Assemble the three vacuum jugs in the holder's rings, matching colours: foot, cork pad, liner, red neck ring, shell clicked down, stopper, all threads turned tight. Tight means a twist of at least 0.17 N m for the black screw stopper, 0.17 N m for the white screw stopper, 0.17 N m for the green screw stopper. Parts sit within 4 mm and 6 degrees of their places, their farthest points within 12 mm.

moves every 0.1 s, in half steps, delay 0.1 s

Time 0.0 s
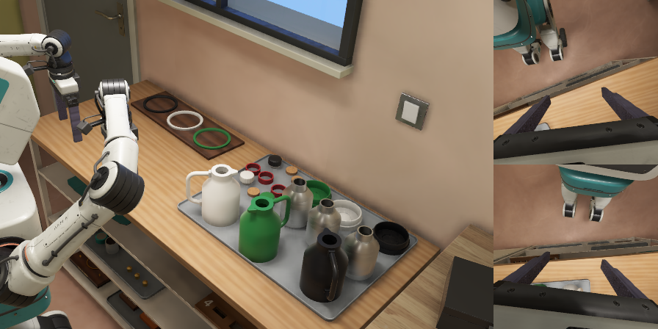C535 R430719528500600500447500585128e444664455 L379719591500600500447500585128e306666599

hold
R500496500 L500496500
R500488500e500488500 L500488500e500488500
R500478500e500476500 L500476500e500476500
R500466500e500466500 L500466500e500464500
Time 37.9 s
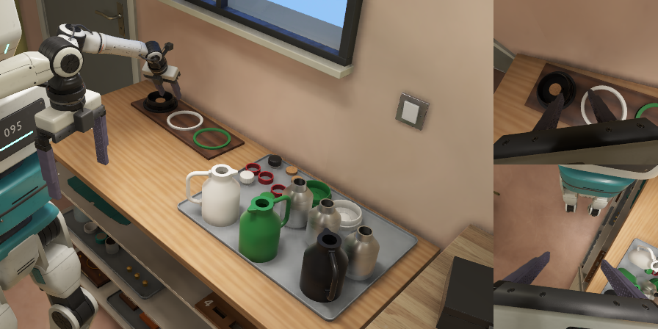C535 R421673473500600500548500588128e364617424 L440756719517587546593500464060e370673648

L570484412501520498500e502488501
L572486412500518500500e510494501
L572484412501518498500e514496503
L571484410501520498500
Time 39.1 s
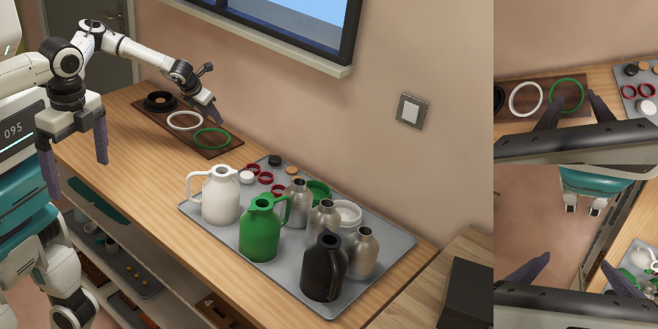C535 R421673473500600500548500588128e364617425 L484746659538585537570500428060e386669649

L571484410501518498500e561510495
L571482410501520498500e565510490
L571484410501520498500e568508487
L570484412501518498500
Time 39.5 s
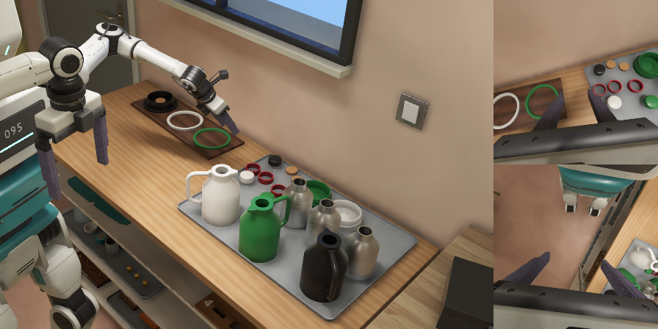C535 R421673473500600500548500588128e364617425 L499742640544584532559500419060e400670647

L571484410501518498500
L569484409501520498500
L570484412501520498500
L568484411501520498500
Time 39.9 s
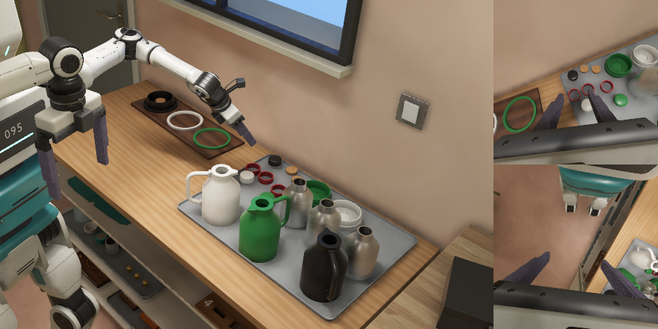C535 R421673473500600500548500588128e364617425 L514739619549583526547500412060e416671642

L569484409501520498500
L569484409501518496500
L569482409501518496500
L571482410501520498500e564496448
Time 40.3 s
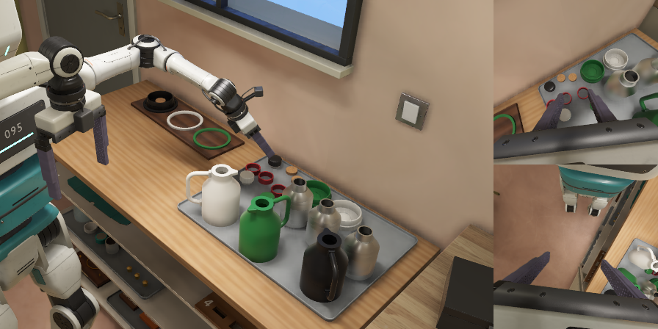C535 R421673473500600500548500588128e364617425 L529735599553582519534500406060e431672633

L571484410499520497500e561492445
L569484409499520496500
L569484409501518496500
L569486409501518496500
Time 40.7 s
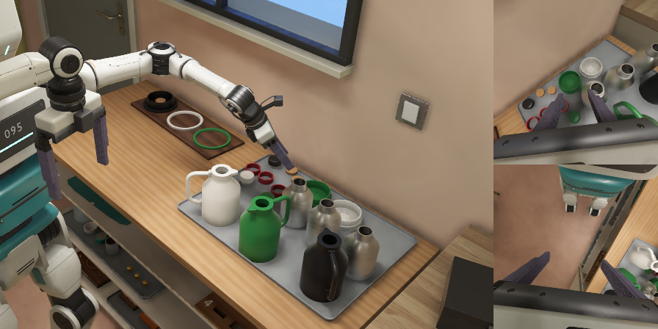C535 R421673473500600500548500588128e364617425 L543732579557581511519500402060e445672620

L569486409499520497500
L569486409499520497500
L567488409499520496500
L565490412501518496500
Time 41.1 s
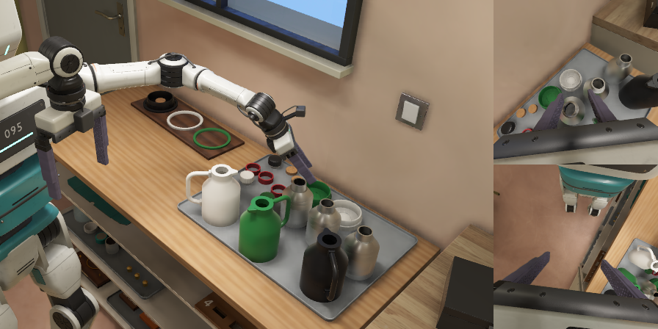C535 R421673473500600500548500588128e364617425 L558729559559581503505500400060e455672602

L555494430501514496500
L541500446499512497500
L522514472
L510524491501502498500
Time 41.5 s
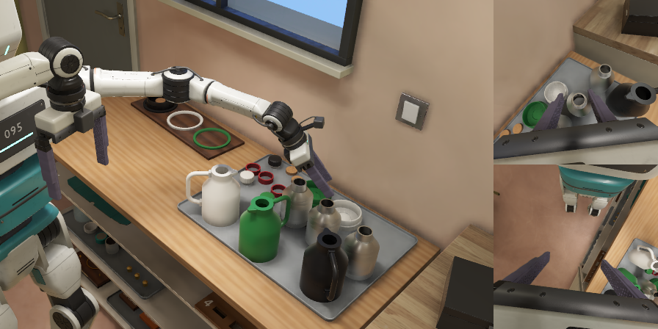C535 R421673472500600500548500588128e364617425 L568728544560580496495499400060e461673582

L503518499
hold
hold
hold
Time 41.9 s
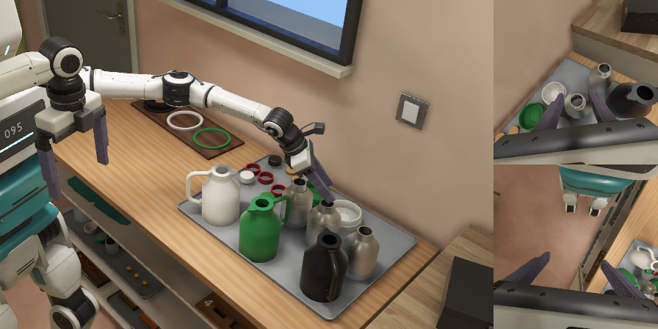C535 R421673473500600500548500588128e364617425 L569731544560580497495500400060e461674580

L501512503
L501528503
L500542500
L500546500
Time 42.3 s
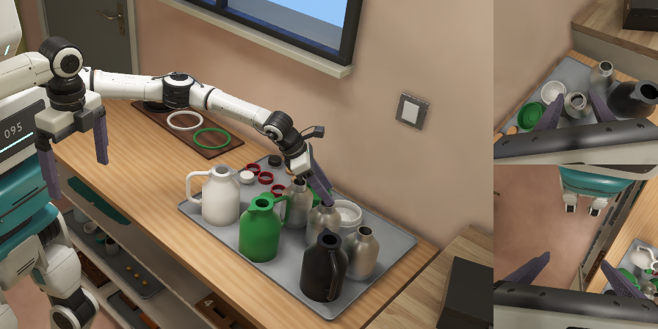C535 R421673473500600500548500588128e364617425 L569735544560580497495500400060e461676580

L500540500
L500528500
L498514499
hold
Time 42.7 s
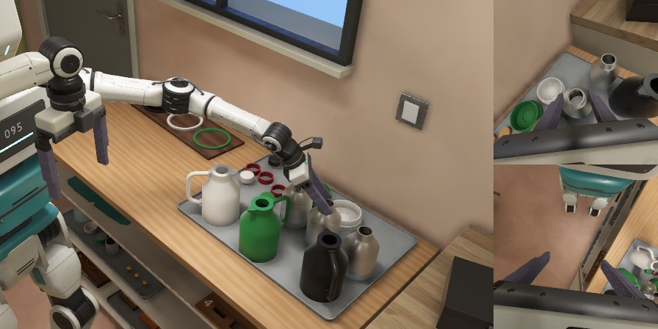C535 R421673473500600500548500588128e364617425 L569743544560580497495500400060e461680578

hold
L500500500500500500477
hold
hold
hold
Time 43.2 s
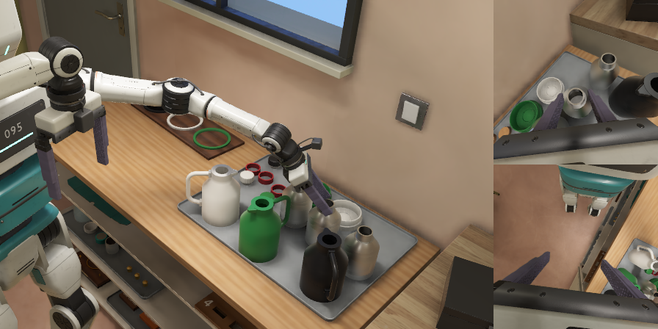C535 R421673473500600500548500588128e364617425 L568743544560580497495500400052e461680579

hold
hold
L500500500500500500494
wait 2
L502486501500500500490
L502468501
L500438500
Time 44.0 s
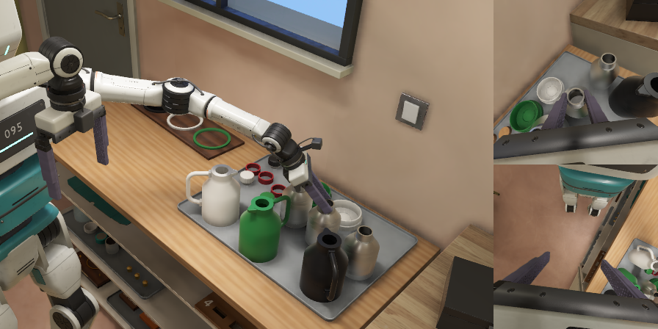C535 R421673473500600500548500588128e364617425 L568743544560580497495500400042e461680578

L498416499
L500404500
L500406500
L500408500
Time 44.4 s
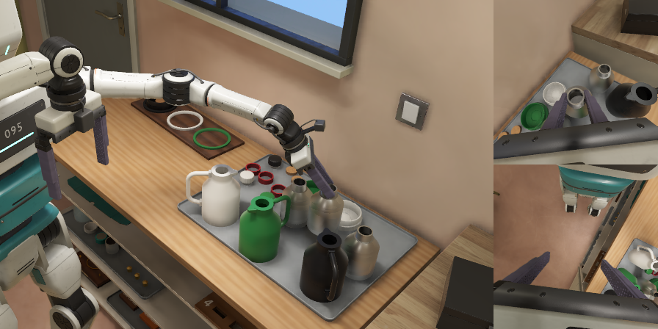C535 R421673473500600500548500588128e364617425 L568727544560580497495500400042e461673580

L499406502
L489406513499496497500
L477412530501490498500e491456533
L460428556500482500500e482460559
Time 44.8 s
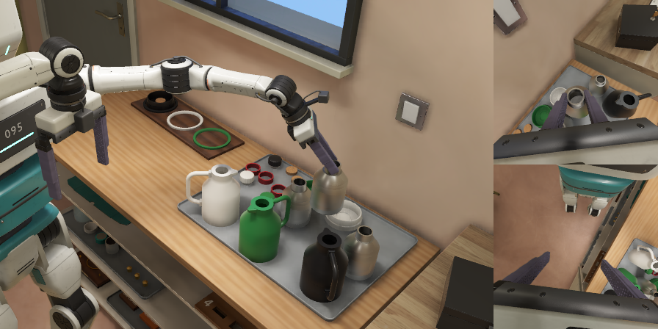C535 R421673472500600500548500588128e364617425 L567707545560580497496500400042e461664581

L443446574498478499500e476478585
L433472587500474500500e468494595
L429490590500472500500
L429504590500470500500
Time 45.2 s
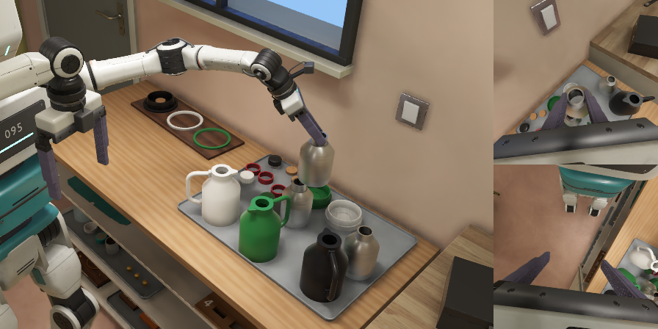C535 R421673472500600501548500588128e364617425 L559696558560580505509500400042e456658597

L429508590500472500500
L427514591500472500500
L426514593500470500500
L427514591499470502500
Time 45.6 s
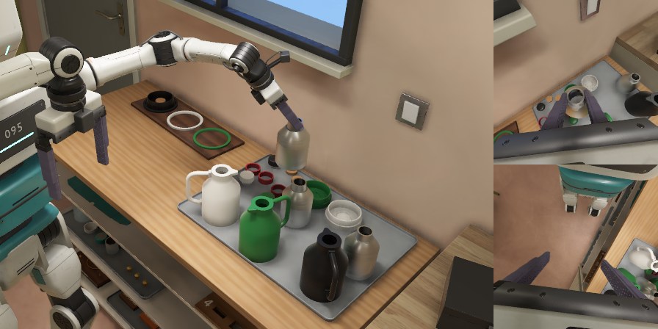C535 R421673473500600501548500588128e364617425 L542697580558579519532500405042e447661615

L428514590499472502500
L428516590500472500500
L427516591500470500500
L425514591500470500500
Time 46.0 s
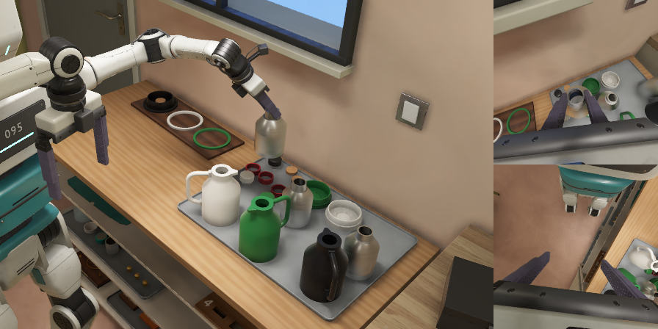C535 R421673473500600501548500588128e364617425 L527701600552580531552500414042e437666628

L425514591500472500500
L428514590500472500500
L428514590499472502500
L426514589501470503500e440520528
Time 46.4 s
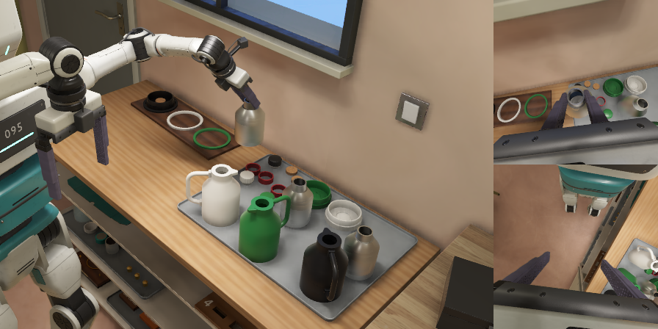C535 R421673473500600500548500588128e364617425 L511704621545580541569499427042e424670638

L426512589502470501500e439526524
L426512587500472500500
L426514587500472500500
L424514586502472501500
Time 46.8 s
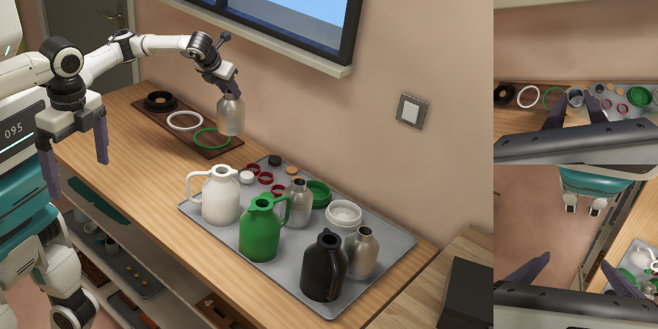C535 R421673473500600500548500588128e364617425 L496707640534580549583499444042e411675644

L426512587500472500500e441520512
L426512587500472500500e442510510
L424514586500472500500e438498509
L424514586502470501500e436484508
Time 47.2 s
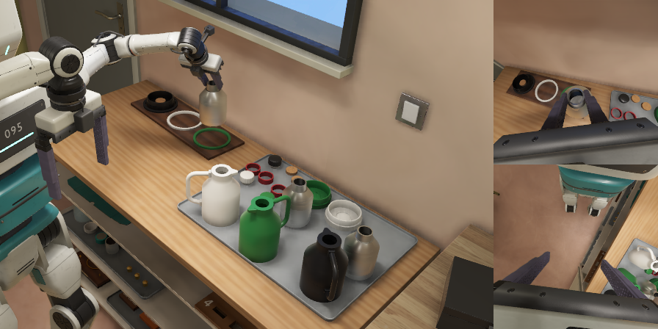C535 R421673473500600500548500588128e364617425 L482711658524580555592499460042e397678648

L425512584500470500500
L425512584499472502500
L427512585502472501500
L425512584502472501500e463502498
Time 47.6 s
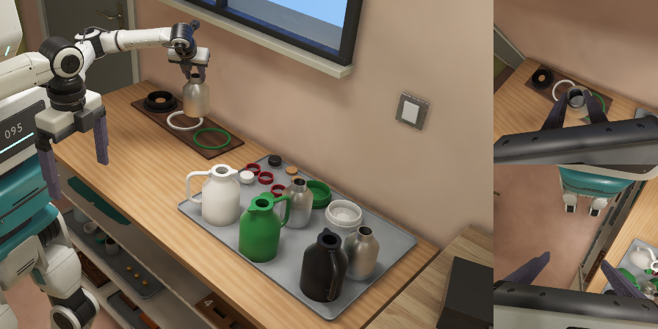C535 R421673473500600500548500588128e364618425 L466714677512580559598500481042e384676649

L425512584500472500500e465508497
L425512584500472500500e472506497
L426514583502472501500e480504497
L426512583502472501500e484504497
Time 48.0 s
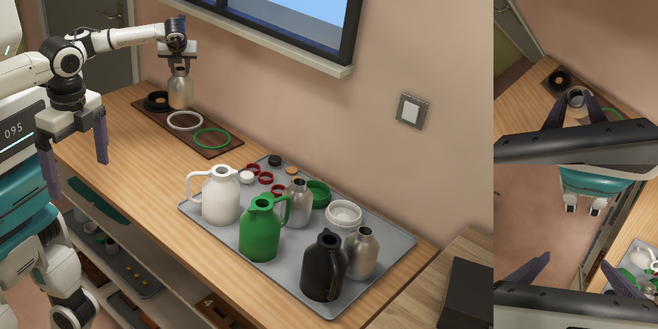C535 R421673473500600500548500588128e364617425 L450717696499580560600500502042e377677648

L429512579502474501500
L439514568500478500500
L453516552502482501500
L476520528502490501500
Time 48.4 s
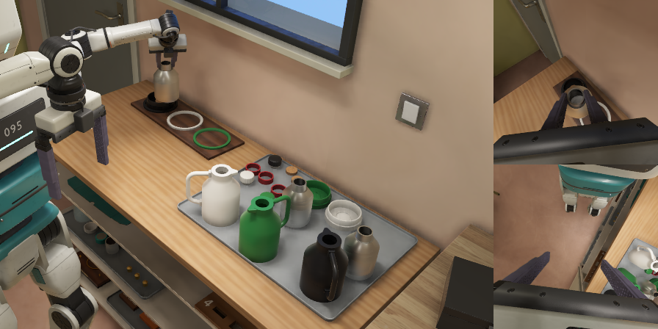C535 R421673473500600500548500588128e364617424 L433721716485580558597500524042e374677648

L493524508
L500514500
hold
hold
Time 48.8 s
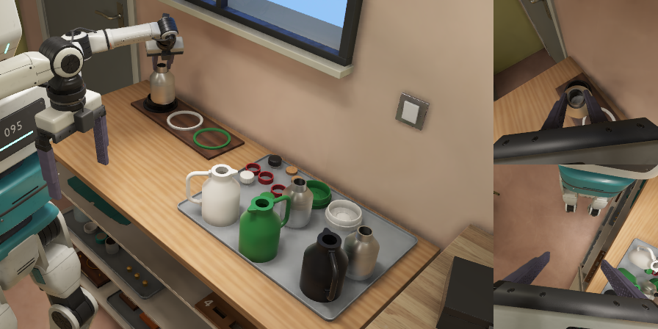C535 R421673473500600500548500588128e364617424 L430726720482580558596500529042e374678648

hold
hold
L503498499
L503496497
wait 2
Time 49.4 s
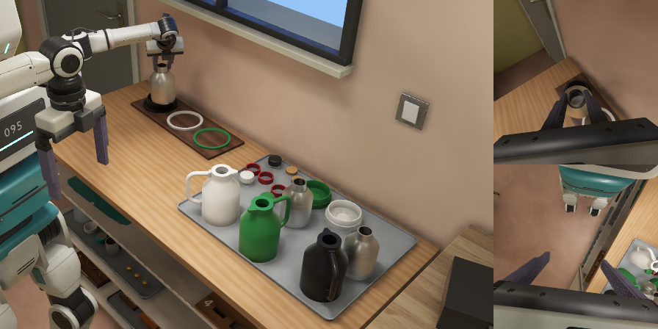C535 R421673473500600500548500588128e364617424 L430726720482580558596500529042e375678648

hold
L496498511
L489500526
L482500547e508506501
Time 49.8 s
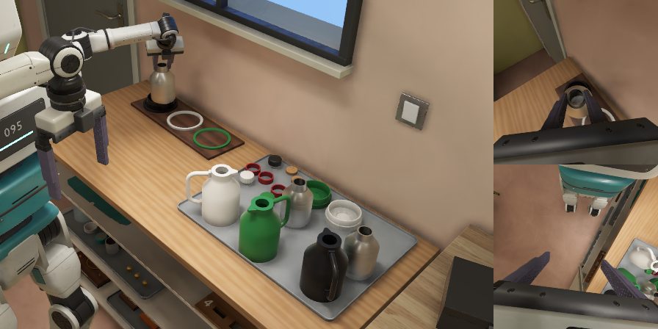C535 R421673473500600500548500588128e364617424 L430726721483580558596500529042e375678648

L477502562
L477506562
L482508553
L489518532
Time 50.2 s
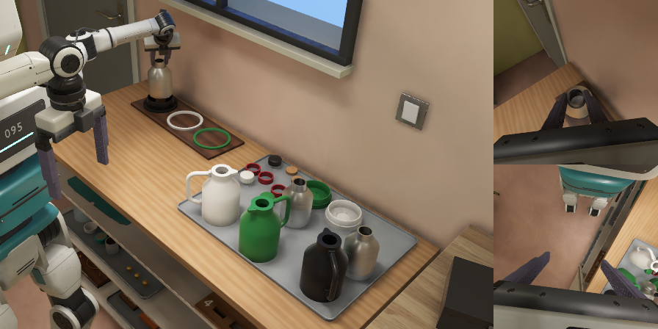C535 R421673473500600500548500588128e364617425 L425728734483580557596500529042e378678648

L496528511
L500530500
L501524498
L500518500
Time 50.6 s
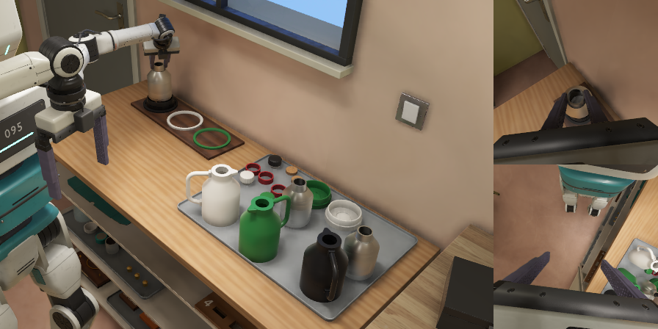C535 R421673473500600500548500588128e364617425 L424734737482580558596500529042e380679648

L501516498
hold
L501504498
hold
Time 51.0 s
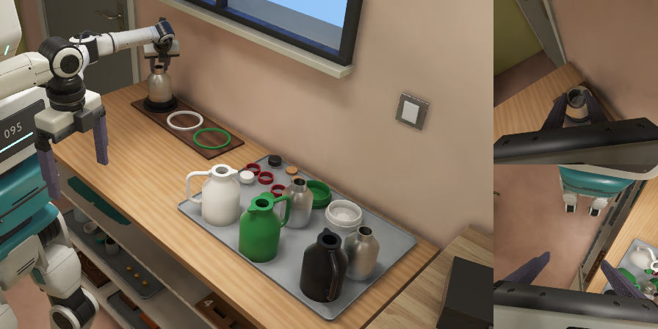C535 R421673472500600500548500588128e364617425 L424736737482579558596500529042e380680648

L500504500
L500506500498500499519
hold
hold
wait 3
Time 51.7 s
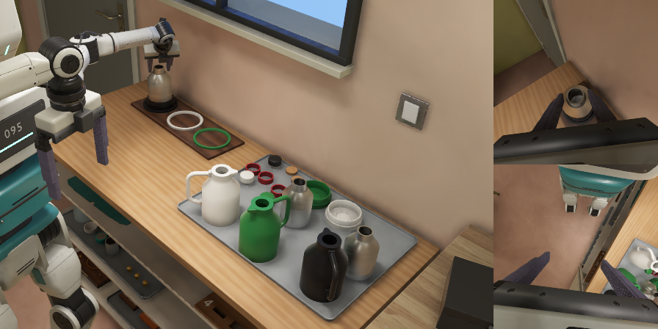C535 R421673473500600500548500588128e364617425 L425737737483580558596500529061e380680648

L498496499
L500486500
L500472500
L506456496e498492499
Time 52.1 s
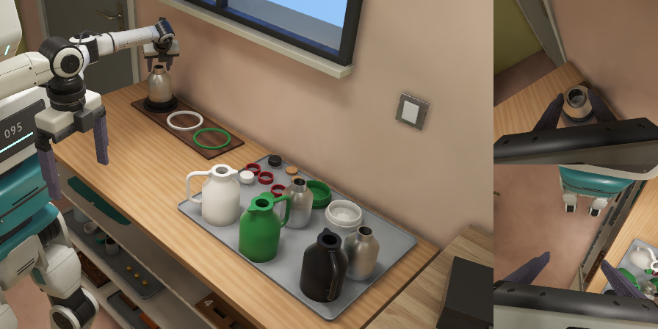C535 R421673473500600500548500588128e364617425 L424736737483580558596500529061e380680648

L513450486500502500500
L534466463498510499500
L551486441496516499506
L567504428496518499500
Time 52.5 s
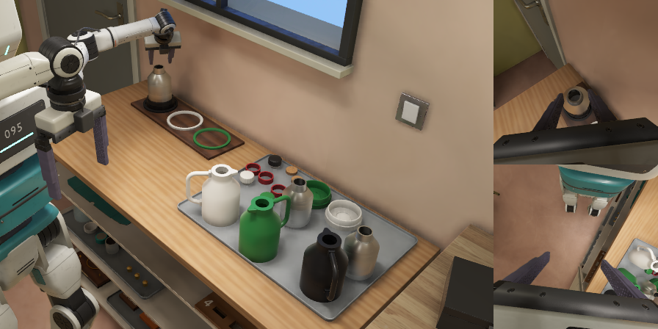C535 R421673473500600500548500588128e364617425 L428727733485580558597500525061e379678649

L573516421494520500500e501512498
L576522418494522500500e507518498
L577524416494522500500
L575524416494522500500
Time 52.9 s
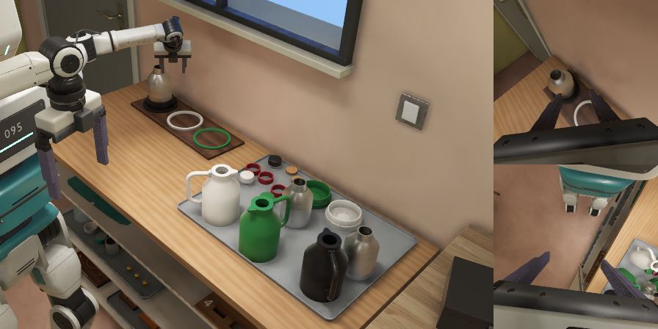C535 R421673473500600500548500588128e364617425 L441728718493582557599500513067e378680648

L577524416492522499500
L576524418492522499500e529506501
L574524417494522500500e534506501
L575522416494522500500e536504499
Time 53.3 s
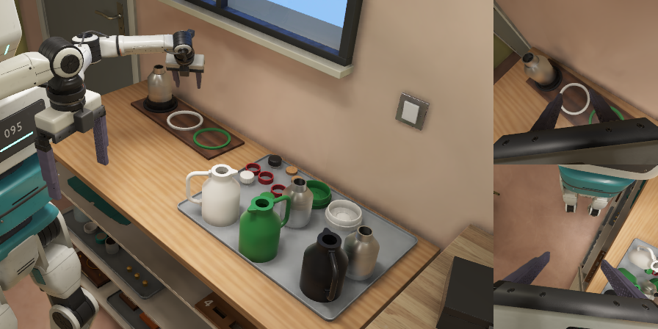C535 R421673472500600500548500588128e364617425 L457734700502584554600500496067e383680649

L577522416494522500500e540496499
L575524416494522500500e549496498
L575524416493522502500e550494496
L574522417493522502500e555492493
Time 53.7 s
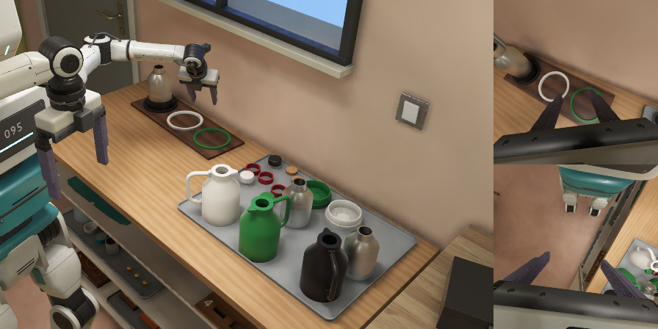C535 R421673473500600500548500588128e364617425 L475739679511587549597500478067e393680648

L574522417493522502500e558490490
L573522415494522500500e561490487
L575522416494524500500
L572524417495524503500
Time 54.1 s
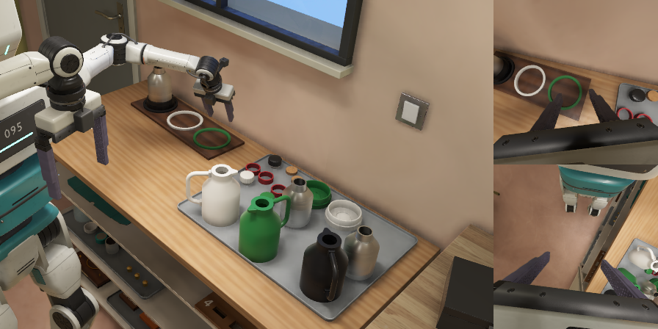C535 R421673473500600500548500588128e364617425 L491744660517589542592500462067e406678646

L572524417495522503500
L573522415493522502500
L573522415493522502500
L573522415495522503500
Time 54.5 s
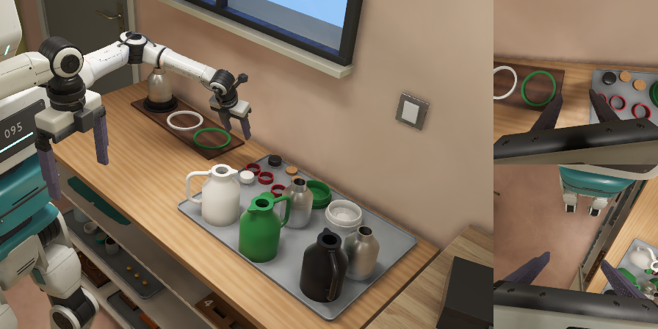C535 R421673473500600500548500588128e364617425 L504749644522590537586500448067e421673639

L573522415495522503500
L573522415495522503500
L573522415495522503500e569494434
L573522415497524503500e565496427
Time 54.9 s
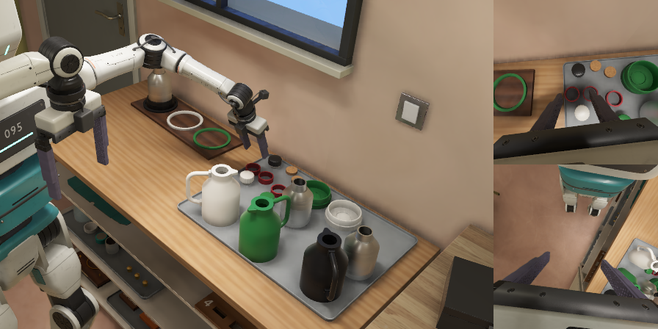C535 R421673473500600500548500588128e364617425 L520754625525592529576500435067e438670627

L570522418497522503500e562504424
L560522429497518503500
L546522446497514501500
L525526468498508499500
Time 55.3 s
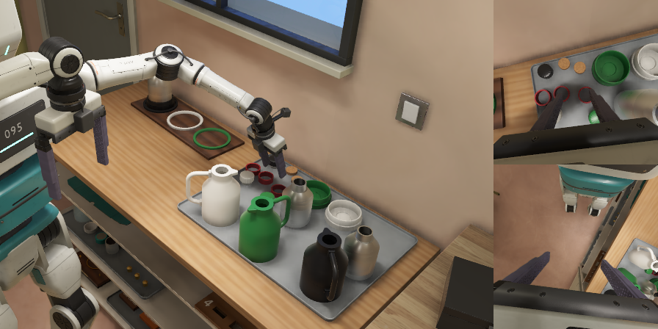C535 R421673472500600500548500588128e364617425 L535759606526594523564501423067e451671610

L510528489498504499500
L503518499
hold
hold
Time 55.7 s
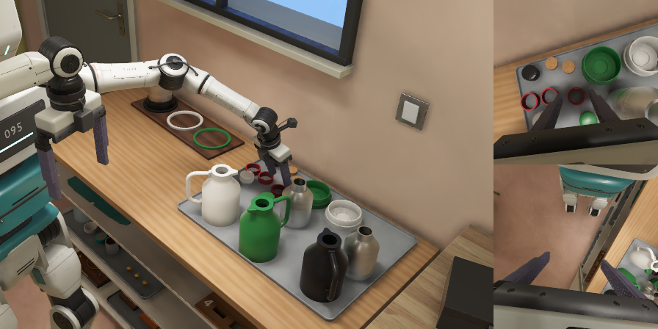C535 R421673473500600500548500588128e364617425 L540765600526594520560500420067e454675605

hold
L500512500
L500526500
L500538500
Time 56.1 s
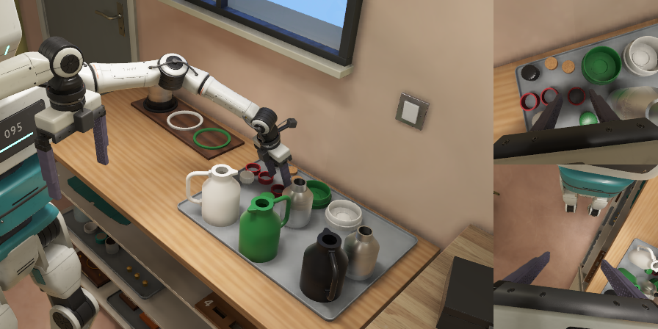C535 R421673473500600500548500588128e364617425 L540765600527594520560500420067e454675605

L499544502
L500538500
L500526500
L500512500
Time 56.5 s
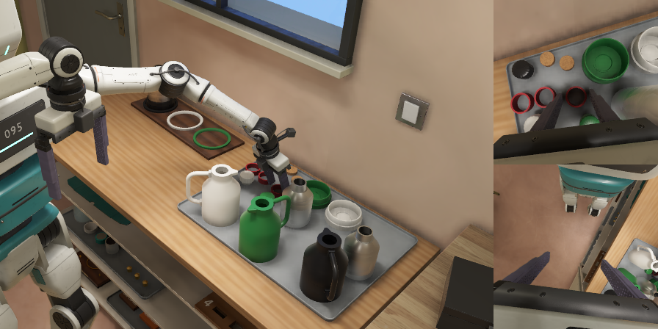C535 R421673473500600500548500588128e364617425 L540773600526594520560500420067e455680602

hold
hold
L500500500500500500478
hold
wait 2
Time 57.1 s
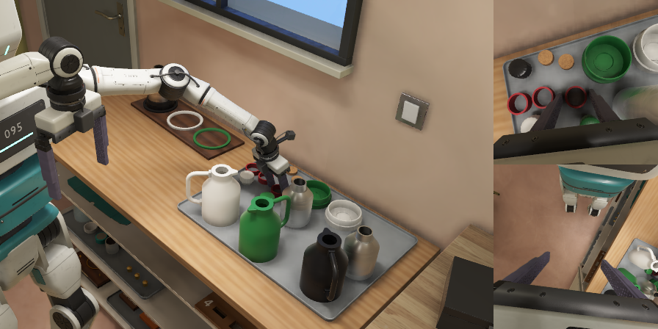C535 R421673473500600500548500588128e364617425 L540776600527594520560500420067e455681601

hold
hold
hold
L500500500500500500491
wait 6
L500488500
L499472502
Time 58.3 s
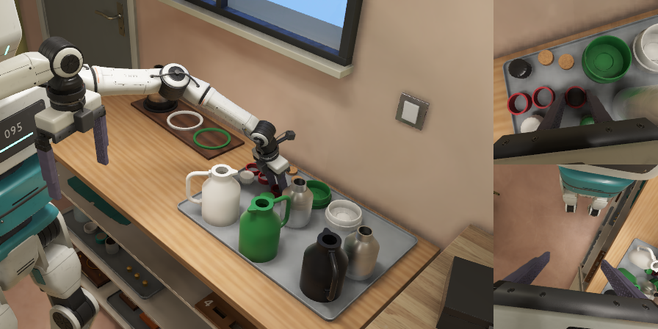C535 R421673473500600500548500588128e364617425 L540776600527594520560500420051e455680601

L492456506
L481448513500498500500
L458450526500494500500
L433458541500492500500
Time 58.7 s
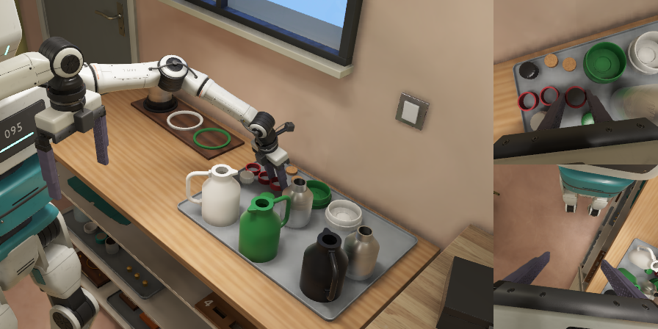C535 R421673472500600500548500588128e364617425 L538767602527594520560500420051e453675607

L421464553499490502500
L416468560499490502500
L417472565499490502500
L418476567499488502500
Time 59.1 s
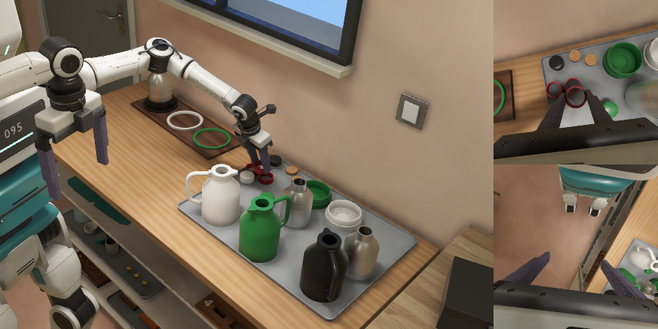C535 R421673473500600500548500588128e364617425 L522759613526594522565500424051e439671626

L421476571499488502500
L423476573500490500500
L423474573500490500500e412524542
L423476573501488503500e412528536
